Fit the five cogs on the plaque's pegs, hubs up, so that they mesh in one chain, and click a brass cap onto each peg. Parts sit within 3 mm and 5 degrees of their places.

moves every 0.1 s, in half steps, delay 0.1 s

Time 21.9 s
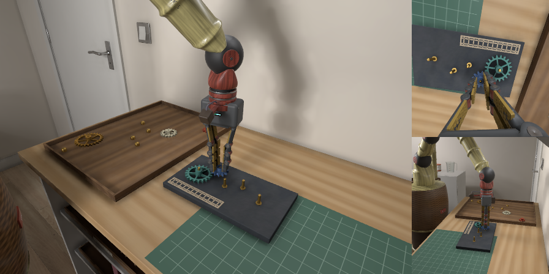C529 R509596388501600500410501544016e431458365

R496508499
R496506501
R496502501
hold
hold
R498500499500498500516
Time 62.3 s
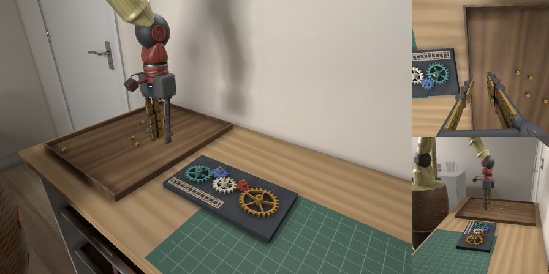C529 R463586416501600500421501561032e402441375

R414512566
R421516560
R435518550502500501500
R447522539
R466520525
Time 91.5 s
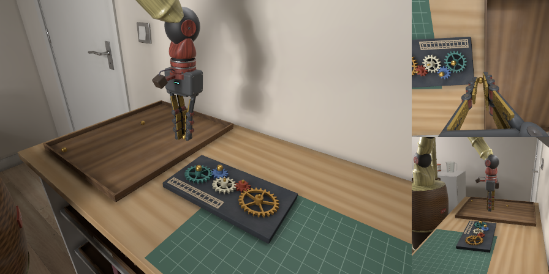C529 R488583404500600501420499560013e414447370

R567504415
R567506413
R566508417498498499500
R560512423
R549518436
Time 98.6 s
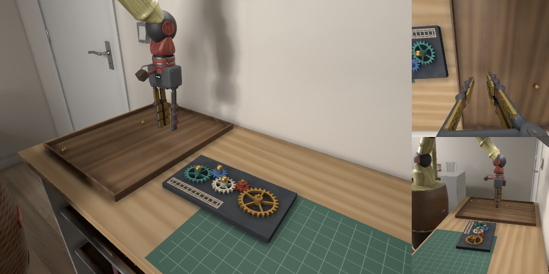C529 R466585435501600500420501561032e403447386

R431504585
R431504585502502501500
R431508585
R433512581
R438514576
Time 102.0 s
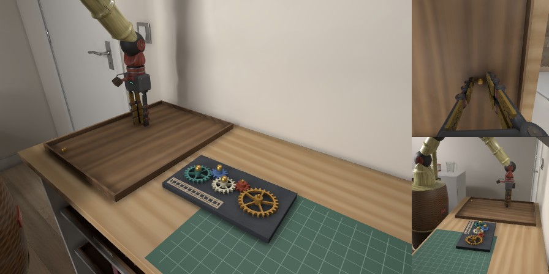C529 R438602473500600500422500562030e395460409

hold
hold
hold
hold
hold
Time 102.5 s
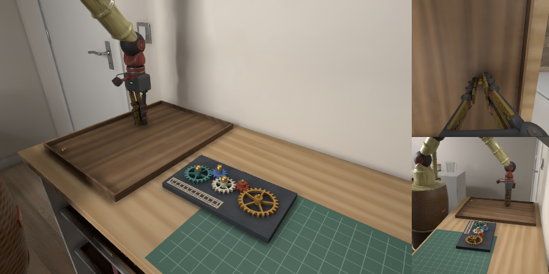C529 R437602473500600500422500562014e395460409

hold
R501490498
R501474498
R501456496
R506452489
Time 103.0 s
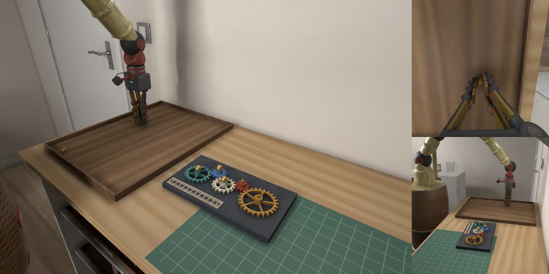C529 R438599473500600500422500562014e394458408

R516456478500498500500
R534460456
R552458439500498500500
R563464424500498500500
R570470418500498500500
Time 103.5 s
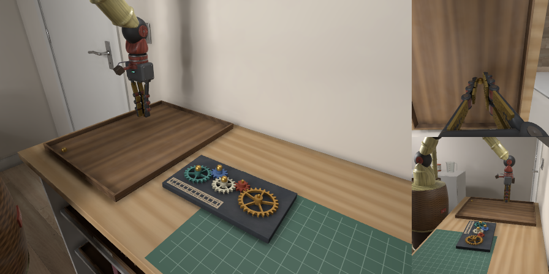C529 R446589464500600500421500561014e396451399

R573476415500496500500
R573480415
R571484414498496499500
R572486412
R572488412498498499500
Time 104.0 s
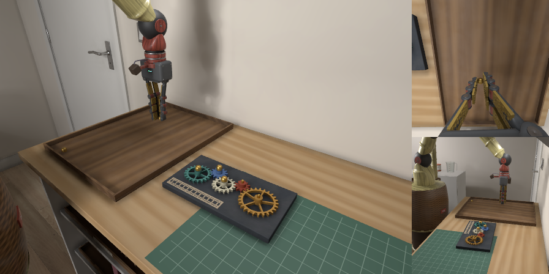C529 R464584442500600501419499559014e404448387

R574490413498496499500
R574490413
R574492413501496498500
R571494414
R572498412498496499500
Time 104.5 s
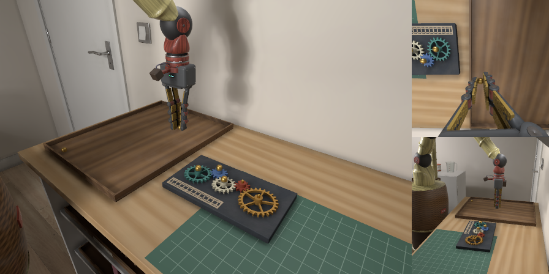C529 R483583420500600501417499556014e413448376

R574498413
R574500413498498499500
R573502415501498498500
R571504414501496498500
R571504414
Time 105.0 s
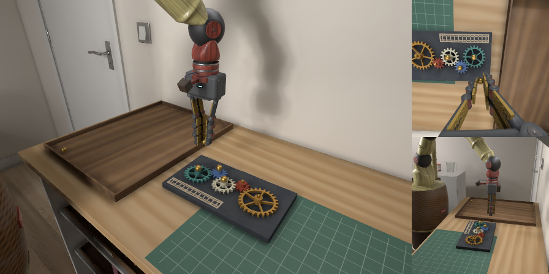C529 R502583398499600500416499554014e423453366

R568508417499498497500
R564512422499498497500
R559514431
R546518444498498499500
R532520460498498499500
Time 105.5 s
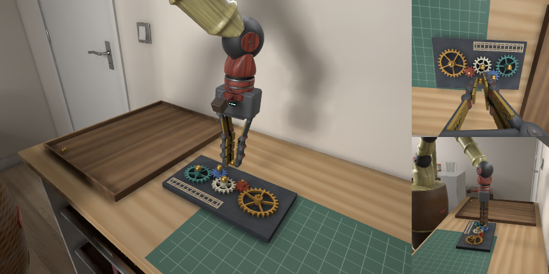C529 R518586380500600500415499552014e432460359

R516520478
R504514493
R498506499
R497498501
hold
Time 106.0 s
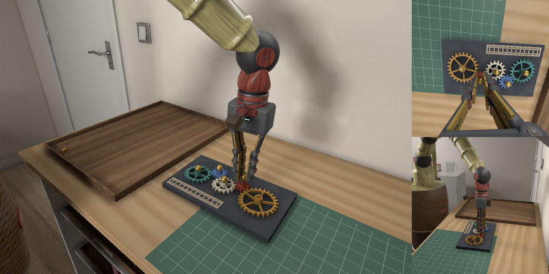C529 R523591374500600500414500552014e436464357

hold
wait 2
R495496503
R494496504
hold
hold
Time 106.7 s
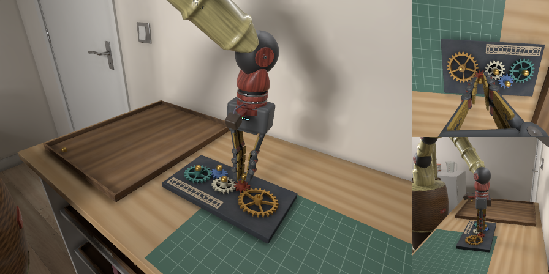C529 R523591374500600500414500552014e436464357

hold
R494498498
R492500499501498498500
R492504499
R494506500
R496508501
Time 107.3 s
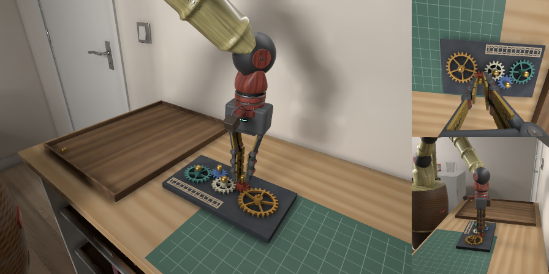C529 R522593374500600500414500551014e436464357

R497508501
hold
R496500499
hold
hold
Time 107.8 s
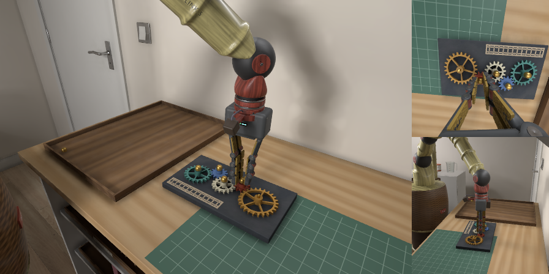C529 R522594374500600500414500551014e436465357

R497496501
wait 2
R496502501
R496508501
R496510501
R496514501
R496514501
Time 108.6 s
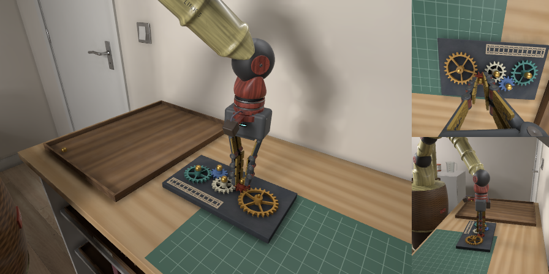C529 R522595374501600500414501551014e437466357

R496512501
R496504501
R496494501
hold
R496492501
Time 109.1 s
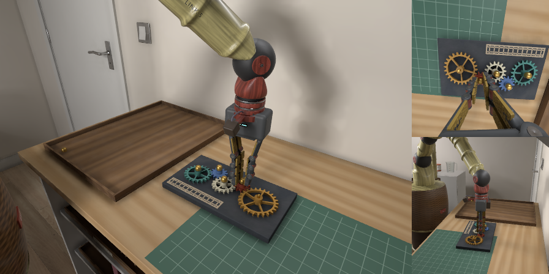C529 R522595374500600500414500551014e437466357

hold
hold
hold
R496494501
hold
hold
hold
R496496501500500500518
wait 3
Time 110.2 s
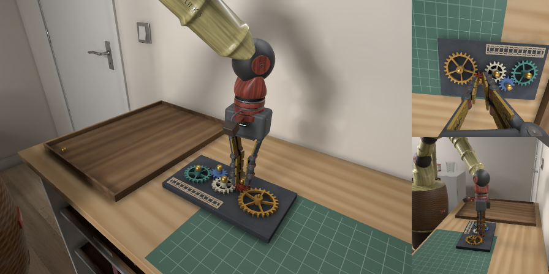C529 R522595374501600500414501551016e436465357

hold
R498496499
hold
hold
R497490501
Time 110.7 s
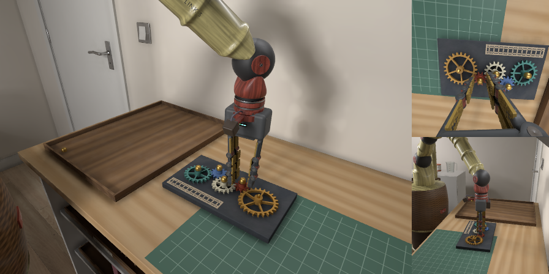C529 R522595374500600500414500551032e436465357

R497474501
R493462502
R479464506500502500500
R460474512500504500500
R438478521500506500500
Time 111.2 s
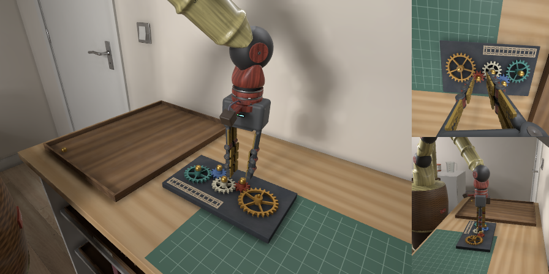C529 R518588375501600500415501552032e432460357

R416482529
R402482535500506500500
R393486536499506502500
R393488536501506503500
R393492536501506503500
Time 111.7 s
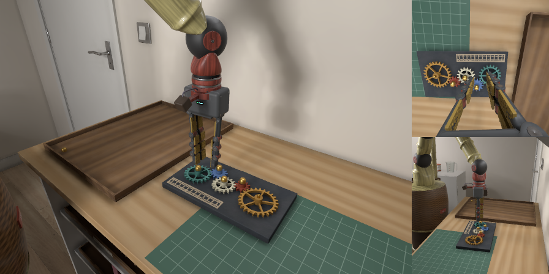C529 R494585384501600500417501556032e417447360

R392492538499506502500
R392492538499508502500
R392494538499508502500
R391496535501508503500
R391498535501508503500
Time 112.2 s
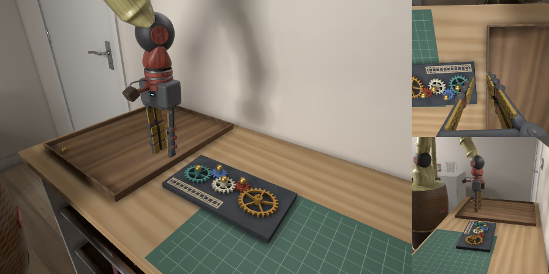C529 R467585394501600500421501562032e402438364

R394498534502508501500
R393498536499506502500
R395498536499508502500
R395500536501508503500
R394502534501508503500
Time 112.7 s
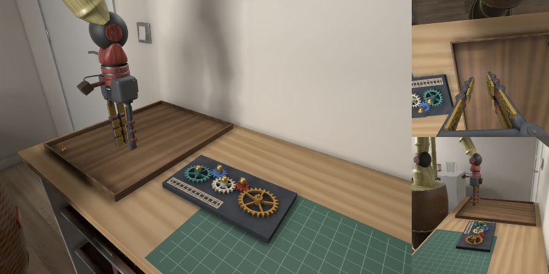C529 R442585403501600499425501567032e390434366

R394502534501508503500
R394502534501506503500
R394504534501506503500
R396506535502506501500
R396508535501508503500
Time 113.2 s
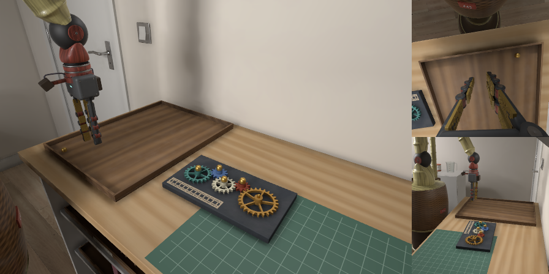C529 R412587413501600499430501571032e374430369

R397510535501508503500
R403514533501506503500
R415516528501504503500
R431516523503504503500
R448518516503506503500
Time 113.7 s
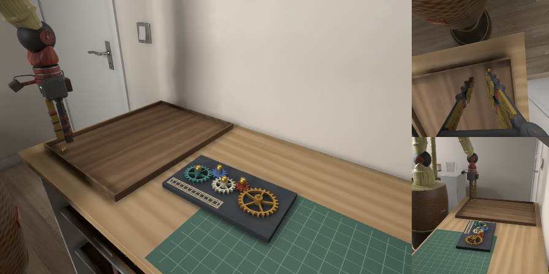C529 R391590421501600499434502575032e366431373

R470518509
R484514503501504503500
hold
hold
hold
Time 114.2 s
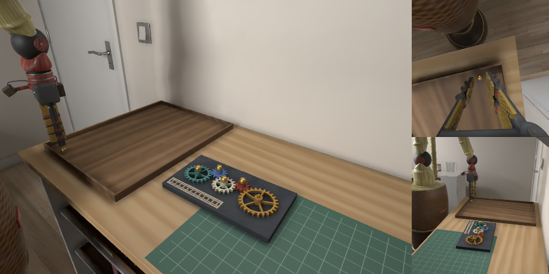C529 R385594423500600500436500577032e365433377

hold
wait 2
R501498496
hold
R501498496
hold
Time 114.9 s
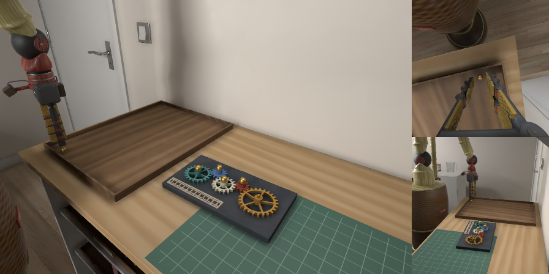C529 R385594423500600500436500577032e365433377

hold
R501506498
R501516498
R501526498
R501528498
R499524497
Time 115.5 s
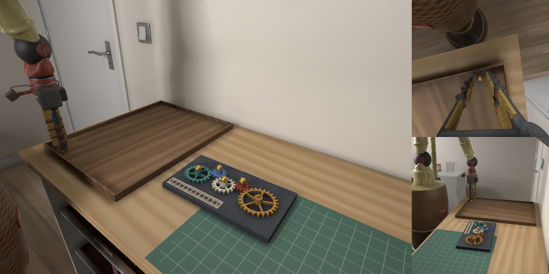C529 R386599423500600500436500577032e367436382

R499514497
R499506497
hold
hold
hold
R499496497500500500468
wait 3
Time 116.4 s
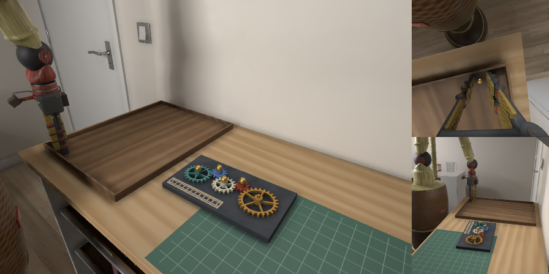C529 R385602423500600500436500577032e368437383

hold
hold
hold
hold
hold
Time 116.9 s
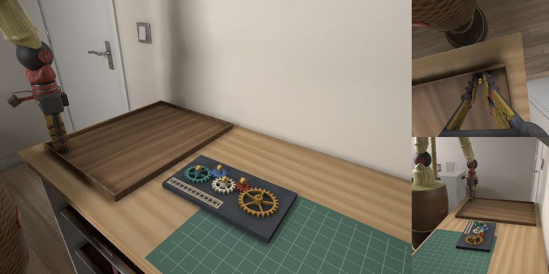C529 R385602423500600500436500577014e368437383

hold
hold
hold
R501488496
R501468496
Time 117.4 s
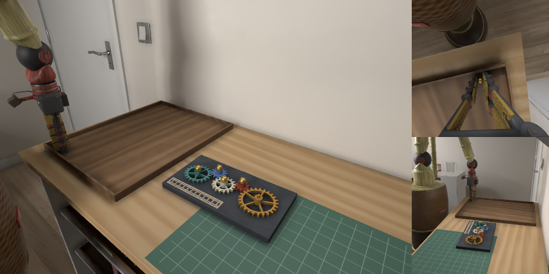C529 R385602423500600500436500577013e368437383

R504456495
R511454491500498500500
R533460484
R560460474498498499500
R582464464498498499500
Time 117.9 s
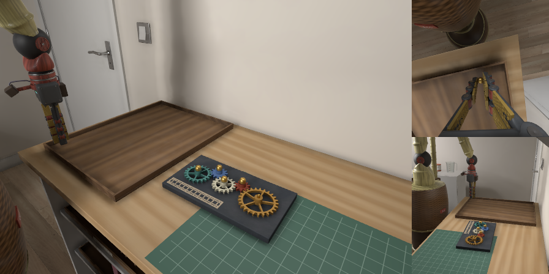C529 R390592421500600501435499576013e367431374

R594470458498496499500
R602476454499496497500
R604478453499496497500
R604482453499496497500
R604486453499496497500
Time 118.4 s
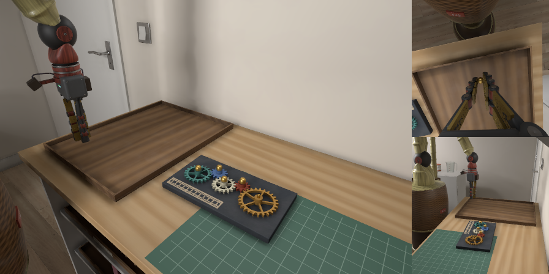C529 R415586410499600501433499574013e376430367

R604488453499496497500
R606488453499496497500
R606490453499494497500
R606492453499494497500
R604494453499496497500
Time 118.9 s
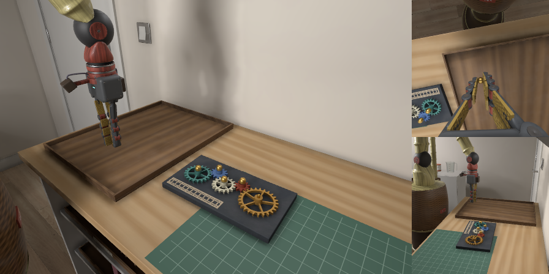C529 R439583400499600501430499572013e386432364

R604494453499496497500
R606496453499496497500
R606496453499494497500
R606498453
R604500453499496497500
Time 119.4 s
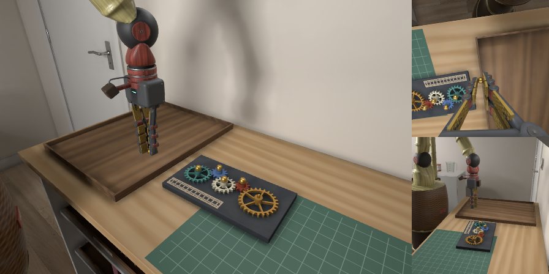C529 R469582387499600501427499568013e403438360

R606500455499494497500
R604502455
R606502455499496497500
R604504455499496497500
R604504455499496497500
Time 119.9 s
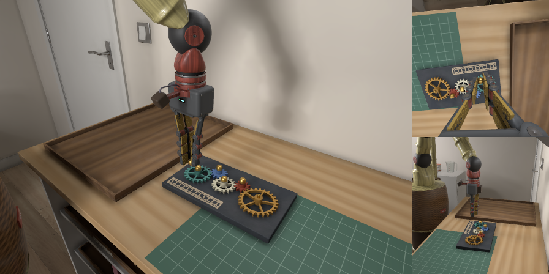C529 R493583376499600500425499566013e416445356

R604506455501496498500
R601510458501496498500
R593514462
R579516465499496497500
R564516473
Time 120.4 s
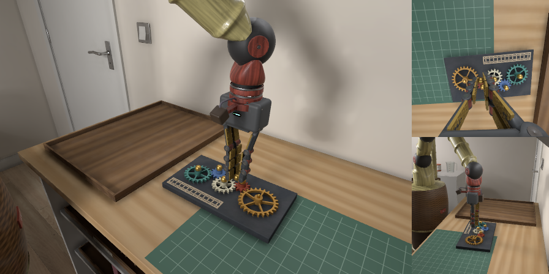C529 R522586364499600500423499563013e436462351

R542518482
R520518490
R506514496499498497500
hold
hold
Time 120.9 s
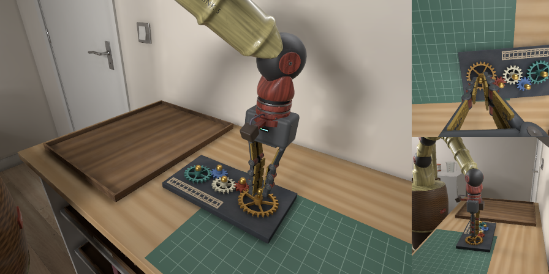C529 R530591360500600500421500562013e440468350

hold
R496498501
hold
R493498502
hold
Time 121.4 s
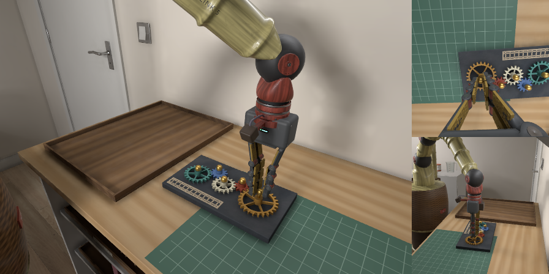C529 R530591360500600500421500562013e440468350

R495496503
hold
hold
R496498501
R496500501
R496504501
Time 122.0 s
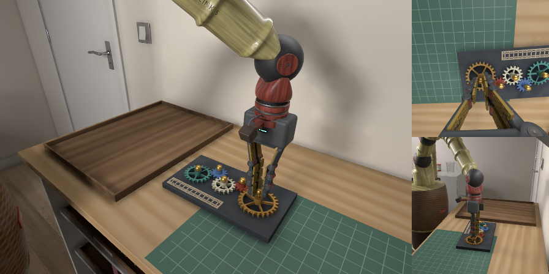C529 R530592361500600500421500562013e440468350

R497506501
R497506501
R497506501
R496504501
R496500501
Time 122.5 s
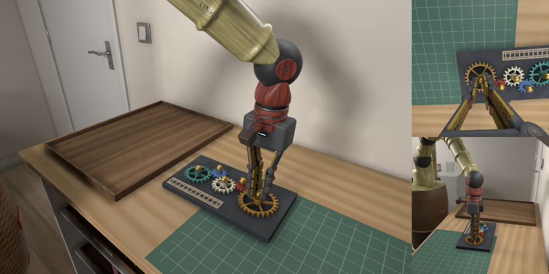C529 R530594361500600500421500562013e440469350

R496498501503500499500
hold
hold
R496504501
R496510501
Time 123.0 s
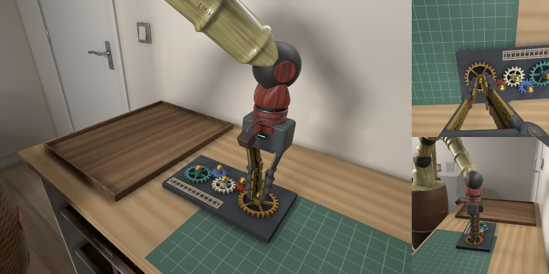C529 R530594361501600501421500562013e440469350

R496514501
R496518501
hold
R496516501
R496506501
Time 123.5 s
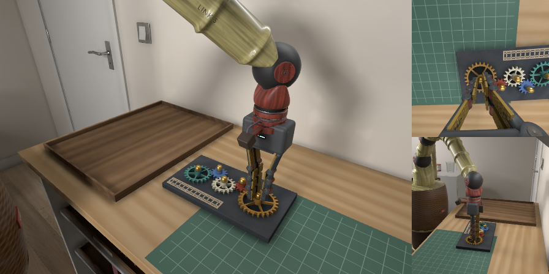C529 R530595361501600501421500562013e441470350

R496498501
R496496501
hold
hold
hold
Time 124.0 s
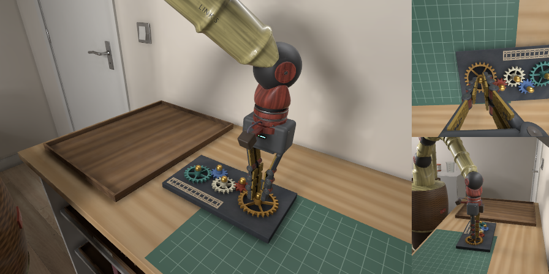C529 R530595361501600501421500562013e440469350

hold
R496494501
hold
R496492501
hold
hold
R496496501
hold
hold
hold
R496496501500500500521
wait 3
